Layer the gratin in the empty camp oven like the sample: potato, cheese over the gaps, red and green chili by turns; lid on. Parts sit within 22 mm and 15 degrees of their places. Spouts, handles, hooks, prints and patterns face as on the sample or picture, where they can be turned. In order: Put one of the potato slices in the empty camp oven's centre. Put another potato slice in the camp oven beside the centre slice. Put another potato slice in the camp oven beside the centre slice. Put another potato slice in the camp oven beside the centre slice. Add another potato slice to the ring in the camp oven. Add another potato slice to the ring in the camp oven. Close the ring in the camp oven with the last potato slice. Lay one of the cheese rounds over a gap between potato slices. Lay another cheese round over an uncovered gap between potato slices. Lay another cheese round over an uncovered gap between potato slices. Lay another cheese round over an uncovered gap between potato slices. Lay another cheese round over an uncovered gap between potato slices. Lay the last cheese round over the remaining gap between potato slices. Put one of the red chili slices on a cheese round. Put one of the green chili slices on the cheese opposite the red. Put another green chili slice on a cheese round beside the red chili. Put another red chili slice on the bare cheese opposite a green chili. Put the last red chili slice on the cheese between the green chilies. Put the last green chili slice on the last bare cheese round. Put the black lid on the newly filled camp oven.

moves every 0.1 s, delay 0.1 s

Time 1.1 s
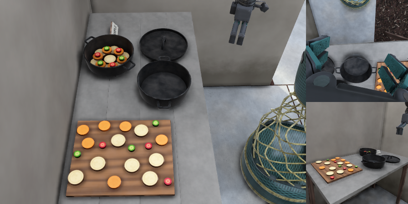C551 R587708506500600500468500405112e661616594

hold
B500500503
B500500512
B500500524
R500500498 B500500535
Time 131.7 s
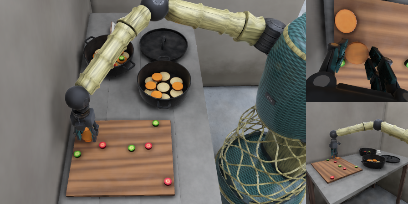C551 R435777433500600500599500487051e503691528

hold
hold
R509498506500502500500
R519494513500505500500
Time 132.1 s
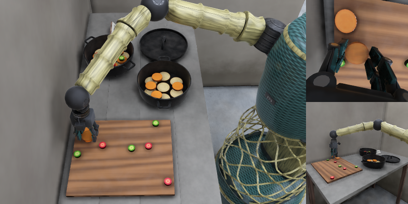C551 R437777434500600500599500485051e504690530

R530490521500508500500
R538489527500511500500e510481540
R542489530500513499500e513481545
R543488531500514499500e515481543
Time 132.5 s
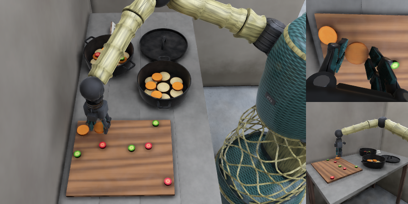C551 R452773445499600500596501470051e508682546

R544488531500514499500e517481543
R544488530500513499500e517484541
R544488530500513499500e518485539
R543489530501514499500e519487538
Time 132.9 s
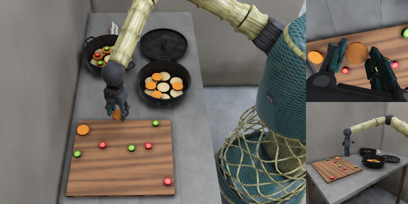C551 R470768458499600499588500452051e516674565

R543490531501514499500e520490538
R544491531500513499500e521493537
R545493532500513499500e522495539
R544495531501514499500e521498536
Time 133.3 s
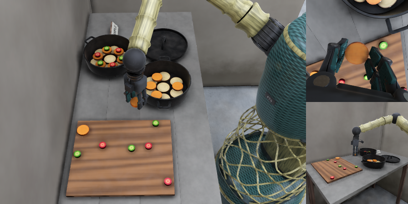C551 R492765474499600499574500433051e525671582

R544497531501514498500e522500536
R542499529500513498500e522503535
R538499527500512499500e520506533
R535499525501510499500e518507530
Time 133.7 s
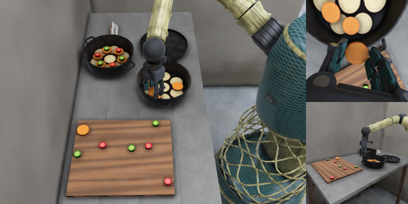C551 R507764485499600499562500421051e534672598

R531501522501509499500e516507525
R527502518501508499500e514508522
R522503515501507499500
R517505512501506500500
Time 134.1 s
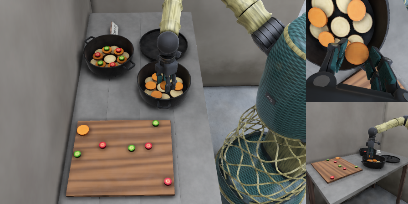C551 R520765495500600500551500414051e541676608

R512507508500504500500
R508507505500502499500
R503504502
hold
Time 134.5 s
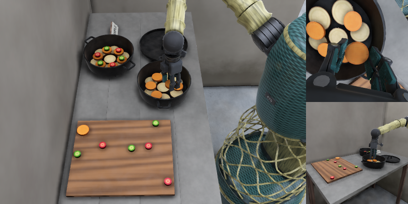C551 R522768497500600500548500412051e542678611

hold
hold
R501508500
R501518500
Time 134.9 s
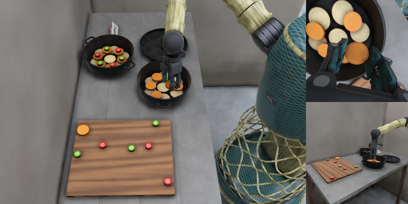C551 R522769497500600500548500412051e542678611

R501527500e492507496
R501530500e490510495
R500526499e491508495
R500520500e493506495
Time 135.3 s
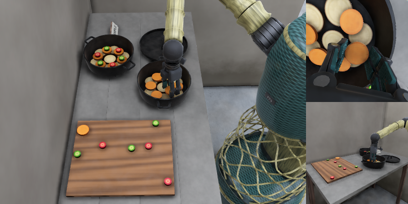C551 R522781497501600500548500412051e538681608

R500514500e495504497
R501509500e497503498
R501505500500500501500e499502500
hold
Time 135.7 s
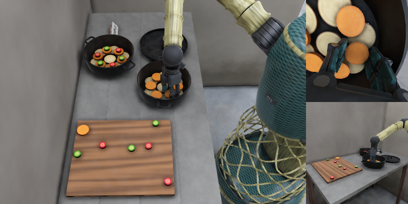C551 R522786497500600500548500412051e536682607

R500499499
hold
hold
hold
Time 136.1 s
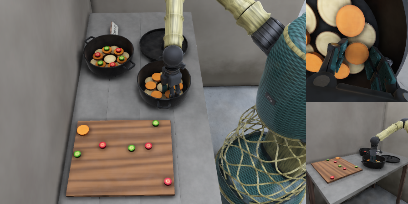C551 R522786497500600500548500412051e536682607

R501500500500500500505
hold
hold
hold
R500493499
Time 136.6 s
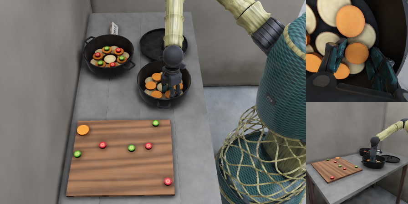C551 R522786497500600500548500412056e536682607

R500483499
R498469499500501500500
R494457497e511489505
R483458491500502500500e505485496
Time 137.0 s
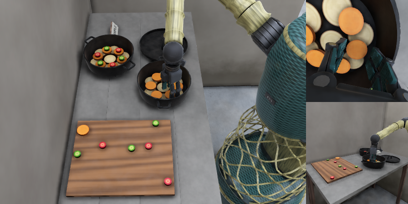C551 R521773496500600500548500412056e540679609

R468470483500505500500e494482482
R456484477501507500500e484482470
R451495475500507500500e480485465
R450499475500507501500e479489464
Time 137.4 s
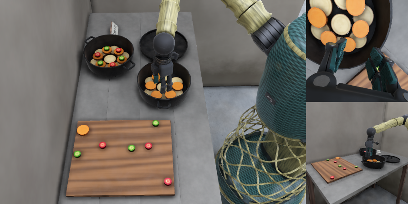C551 R507765489500600500541500409056e535671598

R451500476500507502500e480492465
R451502476499507502500e481495466
R450504475499507502500e480498464
R451507476500507501500e479501463
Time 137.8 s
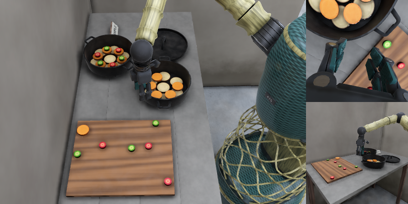C551 R483765477499600500530500405056e526669582

R451510476500507501500e479504462
R451512476500507502500e480507462
R452513476499507502500e481509462
R452514476499507502500e481511462
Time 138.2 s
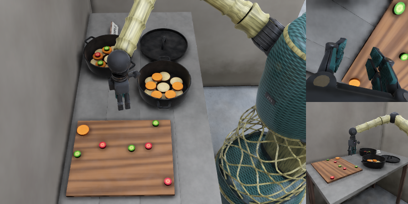C551 R462770466498600500520500402056e517672565

R453515477500507502500e481514462
R455514478500507502500e483515463
R458513480500506502500e486516465
R464511483500505502500e488515469
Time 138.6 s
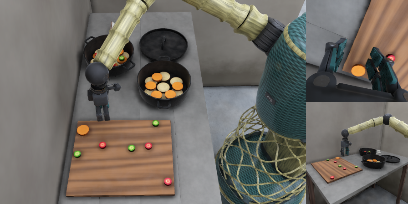C551 R445775457498600500511500401056e510678549

R468510485500505502500e490514472
R473508487500504502500e492513476
R478508489500503501500
R482506492500502501500
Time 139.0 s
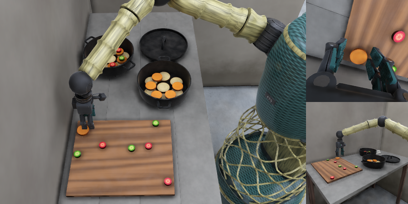C551 R430779450497600500504500400056e506684537

R487504493
R492502496
hold
hold
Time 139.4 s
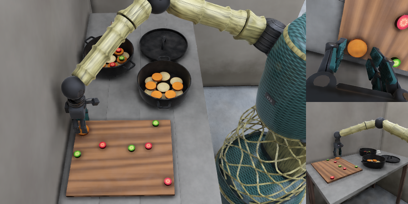C551 R426780448496600500503500400056e505686533

hold
R500506499500500500513
R500512499
R501515500
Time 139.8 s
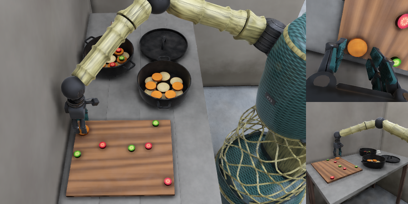C551 R426782448496600500503500400060e505688533

R501513500
R501510500500501501500
R500508500e498506502
R500504500e498506503
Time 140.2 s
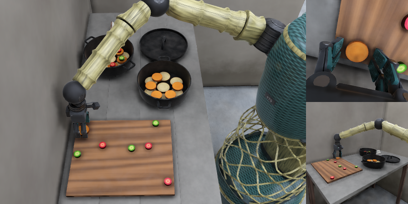C551 R426788448495600500502500400069e504690533

Re499502501
hold
hold
hold
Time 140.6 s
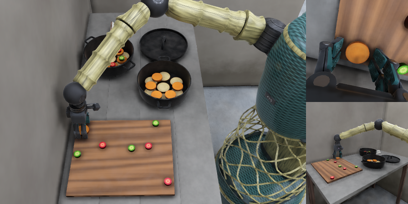C551 R426788448495600500502500400069e504690533

hold
R501500500500500500482
hold
hold
hold
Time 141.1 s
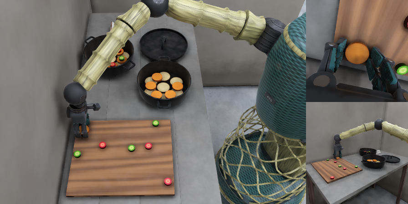C551 R426788448495600500502500400051e504690533

R500494500
R501483500
R503474501
R506473503
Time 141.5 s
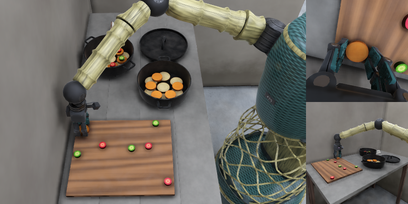C551 R427784448495600500502500400051e505687534

R506480504
R503491503
hold
hold
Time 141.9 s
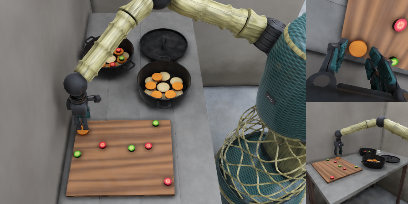C551 R429777449495600500502500400051e506683536

hold
R499502498500500500518
R496506497
R495508497
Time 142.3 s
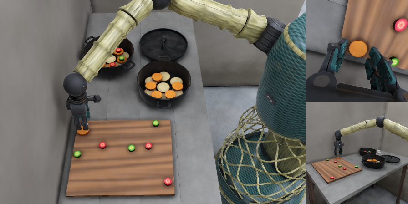C551 R428778449495600500502500400069e506684535

R496507497e497509498
Re498506500
hold
R500499500500499500500
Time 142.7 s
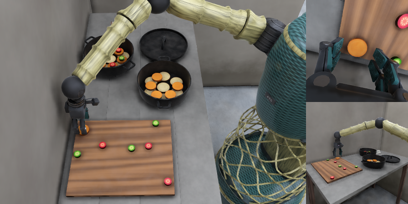C551 R426780448495600500502500400069e505686534

hold
hold
R501507499
R501513499
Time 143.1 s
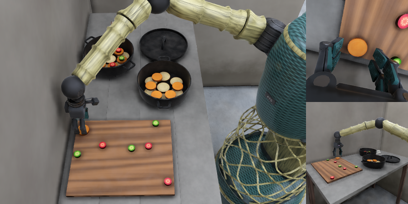C551 R426780448495600500503500400069e505687534

R501515499
R500513500
R500510500
R500508500
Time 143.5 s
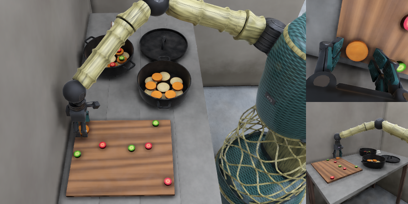C551 R426787448496600500503500400069e504689533

hold
R501501500
hold
hold
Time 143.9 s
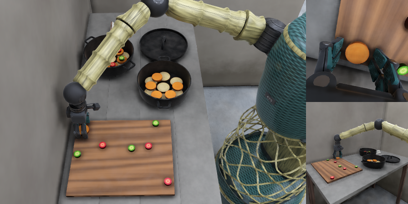C551 R426788448495600500503500400069e504690533

R500500499500500500481
hold
hold
hold
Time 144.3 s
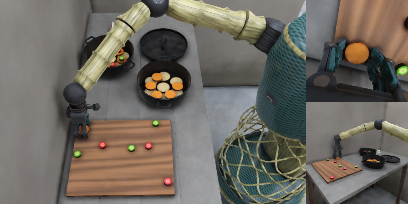C551 R426788448496600500503500400051e504690532

R501498500
R501488500
R502478501e503492506
R505473503
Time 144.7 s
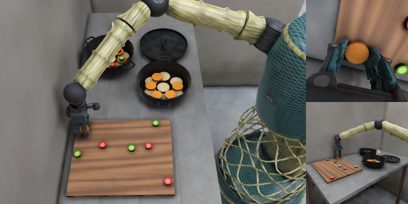C551 R427785448496600500503500400051e505688534

R506475504
R504484503
hold
hold
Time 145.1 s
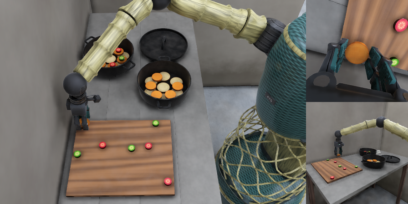C551 R429777449495600500503500400051e506684536

hold
hold
R509497506500502500500
R519494513500503500500
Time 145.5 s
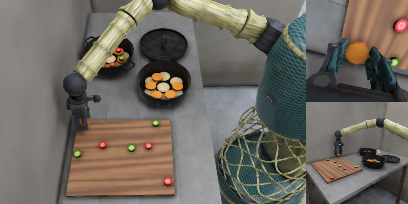C551 R430777450496600500502500400051e507683538

R529490522500504500500e511484534
R538488528500506500500e515481542
R542488531500507500500e518479544
R543487532500508499500e520479543
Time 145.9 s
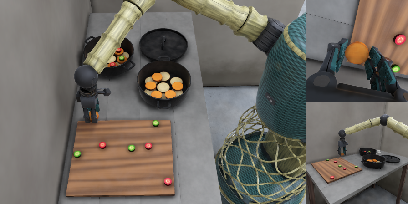C551 R442773460495600500495500400051e513674554

R543487532500508499500e521482542
R542487532500507499500e523484542
R543488532500507499500e524487541
R543489532500508499500e524490540
